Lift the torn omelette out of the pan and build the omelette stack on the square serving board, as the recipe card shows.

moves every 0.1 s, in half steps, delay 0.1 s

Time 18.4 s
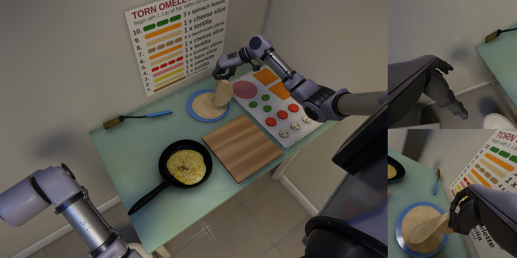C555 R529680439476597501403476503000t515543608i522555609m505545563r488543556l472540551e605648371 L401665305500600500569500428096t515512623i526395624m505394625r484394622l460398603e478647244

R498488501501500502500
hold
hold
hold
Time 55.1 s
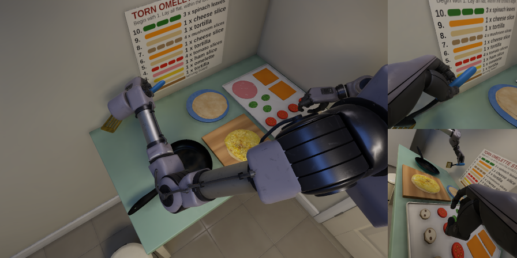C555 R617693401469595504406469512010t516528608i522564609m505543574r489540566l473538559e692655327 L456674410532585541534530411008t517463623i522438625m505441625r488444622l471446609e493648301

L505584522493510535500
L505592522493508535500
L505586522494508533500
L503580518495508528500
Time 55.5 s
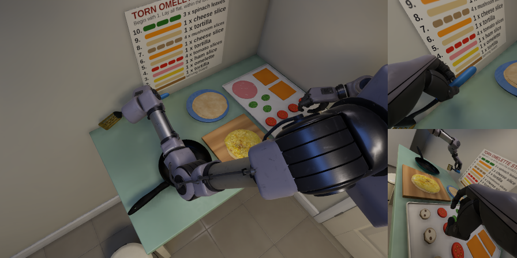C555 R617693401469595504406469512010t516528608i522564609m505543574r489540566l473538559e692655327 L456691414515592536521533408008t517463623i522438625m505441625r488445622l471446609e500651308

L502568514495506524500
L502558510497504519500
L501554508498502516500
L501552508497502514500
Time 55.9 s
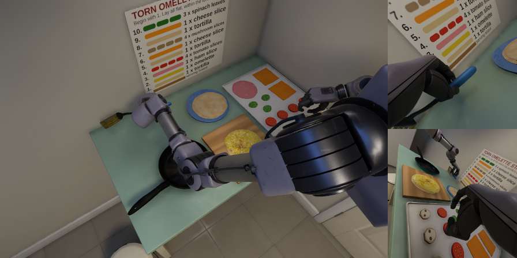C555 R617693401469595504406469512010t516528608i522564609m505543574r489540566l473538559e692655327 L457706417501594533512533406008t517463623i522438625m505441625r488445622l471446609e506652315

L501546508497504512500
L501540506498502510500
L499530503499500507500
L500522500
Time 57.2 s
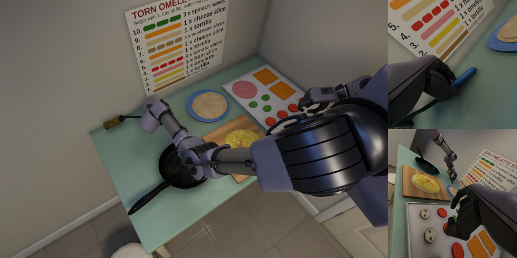C555 R617693401469595504406469512010t516528608i522564609m505543574r489540566l473538559e692655327 L456717418493595531507532405012t517466624i522436625m505440626r488443622l470446609e508650322

Lt500502500i500497500m500497500r500497500l499497500
Lt499508500i501493500m500493500r499492500l498491500
Lt498511500i501492500m500491500r499488500l497486501
Lt498508501i500496500
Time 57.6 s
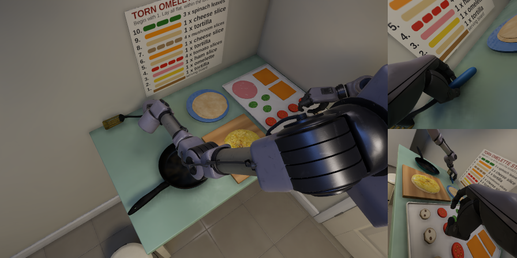C555 R617693401469595504406469512010t516528608i522564609m505543574r489540566l473538559e692655327 L456717418493595531507532405022t517470624i522431626m505435626r488438622l469439609e508650322

Ll499493500
Li500502500r500498500
hold
hold
hold
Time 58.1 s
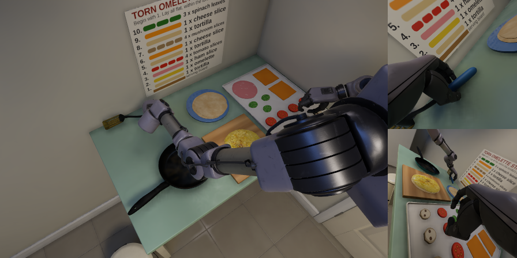C555 R617693401469595504406469512010t516528608i522564609m505543574r489540566l473538559e692655327 L456717418494595531507532405031t515476624i523430625m505430626r487430622l467429609e508650322

hold
L500502500
hold
Lt499501500
hold
Lt499502499
L500498500
L500474500
L499446498t500500501
L500420500
L500404500
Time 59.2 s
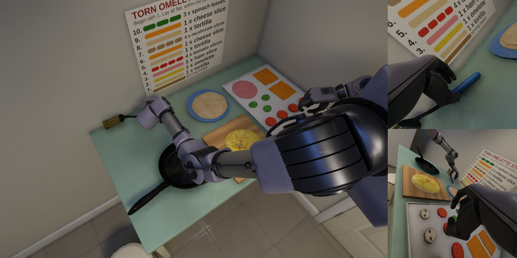C555 R617693401469595504406469512010t516528608i522564609m505543574r489540566l473538559e692655327 L456709418493595531507532405032t515477624i523430625m505430626r487430622l467429609e508652320

L500396500
L498396501
L500418500
L501442502
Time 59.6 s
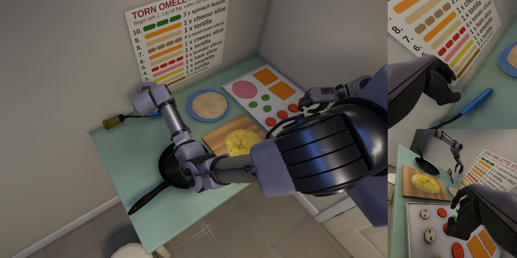C555 R617693401469595504406469512010t516528608i522564609m505543574r489540566l473538559e692655327 L456688418493595531507532405032t515477625i523430625m505430626r487430622l467429609e506653315

L500472500
L500490500
L500500500
hold
B500501501
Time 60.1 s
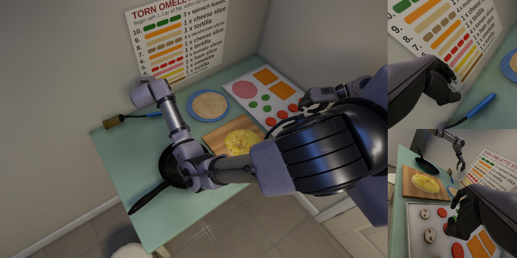C555 R617693401469595504406469512010t516528608i522564609m505543574r489540566l473538559e692655327 L456682418493595531507532405032t515477625i523430625m505430626r487430622l467429609e505652314

B498505509
B494513523
B490523539
B487531553
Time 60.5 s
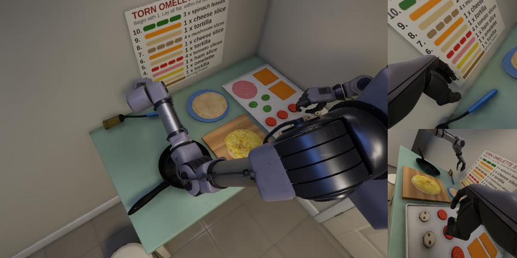C555 R613693400469595503405469509010t516528608i522564609m505543574r489540566l473538559e689655328 L451682413493595531510532406032t515477625i523430625m505430626r487430622l467429609e503652310

B484536564
B482539569
B482540570
B483538566
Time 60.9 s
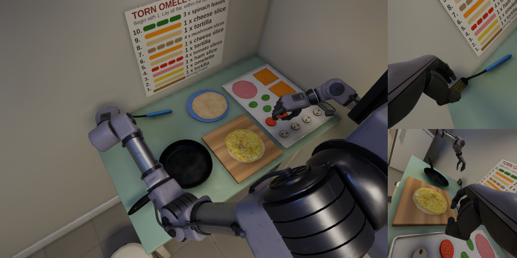C555 R583693389469595498405469493010t516528608i522564609m505543574r489540566l473538559e672655332 L423682372487595529527532409032t515477625i523430625m505430626r487430622l467429609e492652280

B485533559
B488526548
B492518534
B496509517
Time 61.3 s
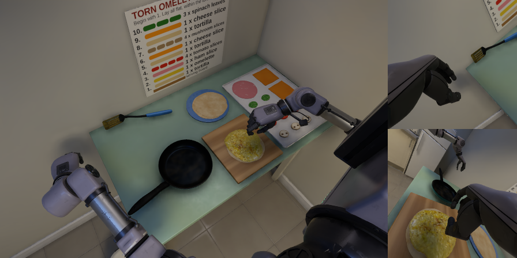C555 R557693372470595492408469476010t516528608i522564609m505543574r489540566l473538559e655655332 L402682328482595527542532415032t515477625i523430625m505430626r487430622l467429609e486652249

hold
hold
hold
hold
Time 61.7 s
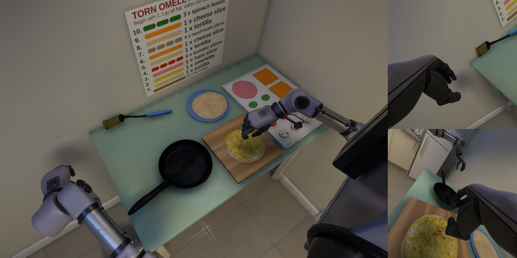C555 R554693370470595491409469473010t516528608i522564609m505543574r489540566l473538559e652655332 L400682320482595526545532416032t515477625i523430625m505430626r487430622l467429609e486652245

hold
hold
R505498517499510498500t500499500i500501500
R511498537498520496500
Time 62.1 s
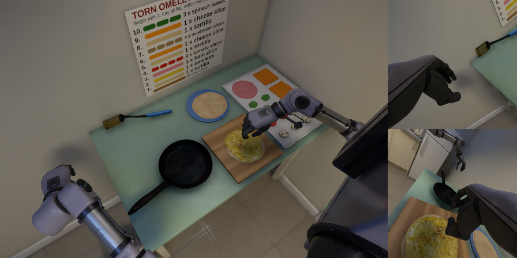C555 R554693369470595491409469473010t516528608i522564609m505543574r489540566l473538559e652655332 L400682320481595526545532416032t515477625i523430625m505430626r487430622l467429609e486652245

R519496555498528494500
R523496564497534493500
R523494569499536492500
R523494569499538492500
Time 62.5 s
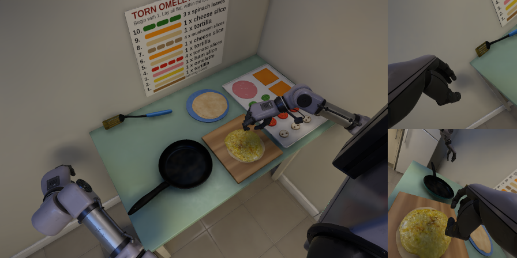C555 R558692382473596495404473495012t516527608i523565609m505543574r489540566l473538559e658650339 L400682320481595526545532416032t515477625i523430625m505430626r487430622l467429609e486652245

R523496570499538492500
R523498570499538492500
R522500573499538492500
R522504571499538492500
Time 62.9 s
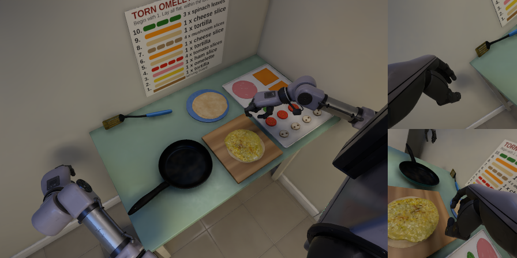C555 R563692395478598500404479519012t516527608i523565609m505543574r489540566l473538559e660647342 L400682320481595526545532416032t515477625i523430625m505430626r487430622l467429609e486652245

R522512571499540492500
R522520571499540492500
R523530570499538492500
R524536572499538492500
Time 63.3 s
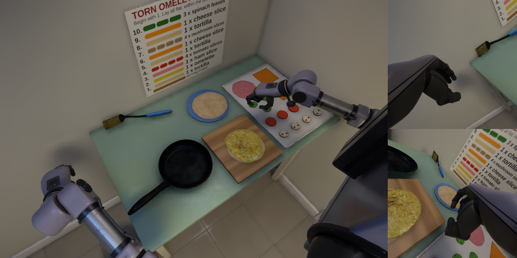C555 R568694410484599503412484546012t516527608i523565609m505543574r489540566l473538559e657648345 L400682320481595526545532416032t515477625i523430625m505430626r487430622l467429609e486652245

R522542571499538492500
R522544571498538490500
R521544569498538490500
R520542568499536492500
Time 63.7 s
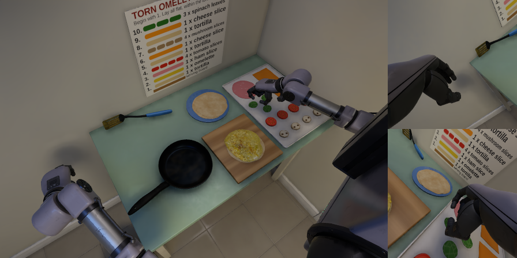C555 R573702426491599504428491568012t516527608i523565609m505543574r489540566l473538559e648653346 L400682320481595526545532416032t515477625i523430625m505430626r487430622l467429609e486652245

R516536552499530494500
R511526537499520494500
R506514519500512496500
R501506508
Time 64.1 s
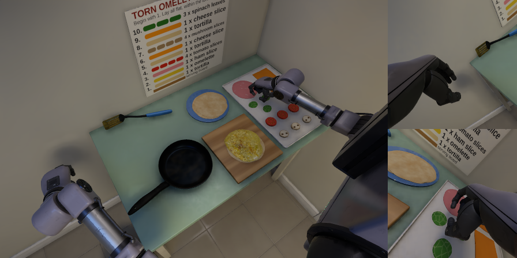C555 R577710437496600504443495582012t516527608i523565609m505543574r489540566l473538559e639656349 L400682320481595526545532416032t515477625i523430625m505430626r487430622l467429609e486652245

hold
hold
hold
R500510520
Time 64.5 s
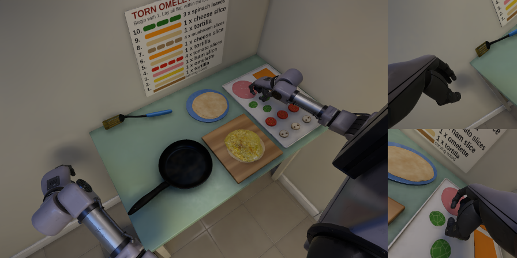C555 R577710439497600504445495583012t516527608i523565609m505543574r489540566l473538559e637656349 L400682320481595526545532416032t515477625i523430625m505430626r487430622l467429609e486652245

R498524542
R497532554502500499500
R496536552
R497534534
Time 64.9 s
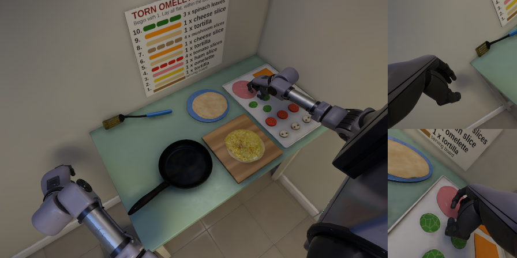C555 R577716447497600504445495583012t516527608i523565609m505543574r489540566l473538559e631656354 L400682320481595526545532416032t515477625i523430625m505430626r487430622l467429609e486652245

R498530516
R500524504
R500516500
hold
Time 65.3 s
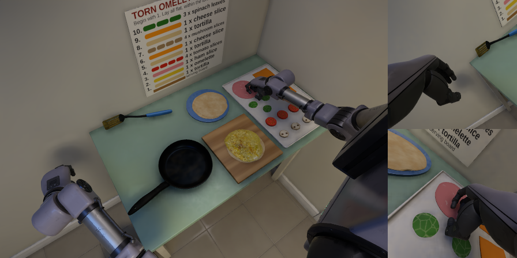C555 R577722451497600505445495583012t516527608i523565609m505543574r489540566l473538559e625656357 L400682320481595526545532416032t515477625i523430625m505430626r487430622l467429609e486652245

R500502500
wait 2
R500502500t500502500i500499500
Rt500506500i500495500
Rt500505500
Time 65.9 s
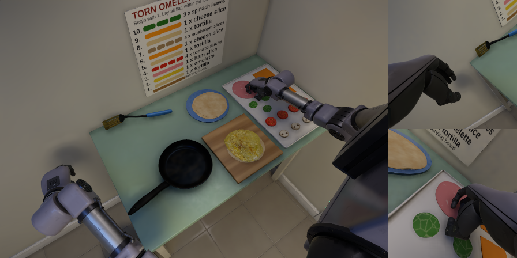C555 R577722451497600505445494583010t516529608i523565609m505543574r489540566l473538559e624656357 L400682320481595526545532416032t515477625i523430625m505430626r487430622l467429609e486652245

Ri500495500
Ri500495500
Rt500501500i500495500
Rt500502500i500495500
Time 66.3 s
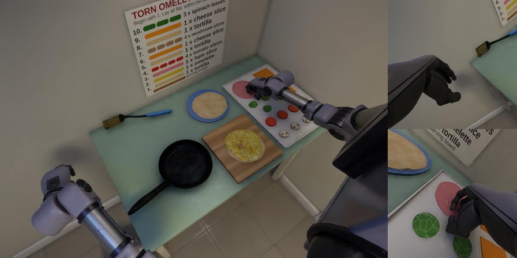C555 R577722451497600505445494583003t516533608i522558609m505543574r489540566l473538559e624656357 L400682320481595526545532416032t515477625i523430625m505430626r487430622l467429609e486652245

Rt500503500i500495500
Rt500504500i500495500
Rt500504500i500495500
Rt500504500i500495500
